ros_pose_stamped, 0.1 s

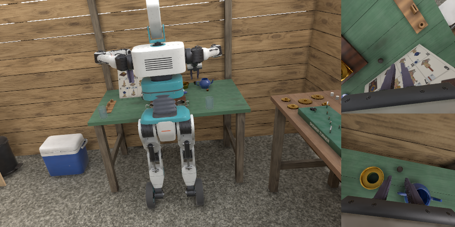R 678 -262 834, 47 -1 -88, 4 -100 3, 45. L 540 300 897, 0 0 -100, 50 86 0, 19. Base. Camera -1606 -114 1619, 89 4 -45, 0 -100 -10
right_pose: {position: {x: 0.6780, y: -0.2621, z: 0.8336}, orientation: {x: 0.971, y: 0.021, z: 0.240, w: 0.008}}
right_gripper: {position: 0.0445}
left_pose: {position: {x: 0.5402, y: 0.2997, z: 0.8975}, orientation: {x: -0.261, y: -0.965, z: 0.001, w: 0.001}}
left_gripper: {position: 0.0187}
base: {forward: 0.0000, left: 0.0000, turn_left: 0.000}

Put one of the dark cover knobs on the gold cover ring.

right_pose: {position: {x: 0.6997, y: -0.2669, z: 0.8151}, orientation: {x: 0.967, y: 0.004, z: 0.256, w: 0.003}}
left_pose: {position: {x: 0.5401, y: 0.2998, z: 0.8975}, orientation: {x: -0.261, y: -0.965, z: 0.001, w: 0.001}}
base: {forward: -0.0002, left: 0.0000, turn_left: 0.000}
